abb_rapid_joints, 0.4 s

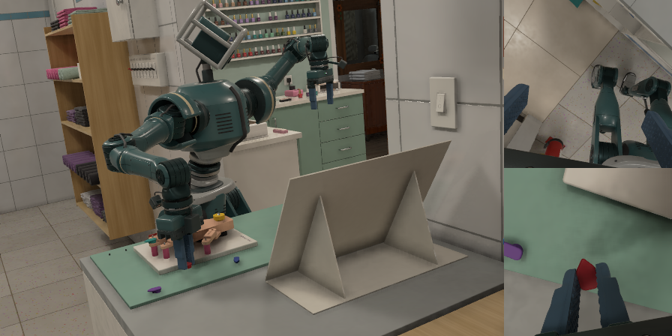R joints 69 74 -69 60 -95 88 -21, 431 -623 53, 0 0 -100, -9 100 0, 17. L joints -9 120 36 124 -51 92 -133, 307 281 278, 0 0 -100, 0 -100 0, 110. Torso joints 387. Base. Camera 1290 -1471 529, -59 78 -22, 81 58 -11
T_ROB_R: MoveAbsJ [69.0,74.4,-68.6,59.5,-95.3,88.0,-20.8], vmax, fine, tool0;
T_ROB_R: g_MoveTo 17.2;
T_ROB_L: MoveAbsJ [-9.2,120.4,36.4,124.3,-51.2,91.7,-132.8], vmax, fine, tool0;
T_ROB_L: g_MoveTo 110.0;
Set_torso [387.3];
Set_base [0.0,0.0,0.0];

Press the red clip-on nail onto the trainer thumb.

T_ROB_R: MoveAbsJ [69.5,80.2,-67.0,75.3,-93.9,91.6,-50.5], vmax, fine, tool0;
T_ROB_R: g_MoveTo 0.1;
Set_base [-0.1,-0.1,0.0];
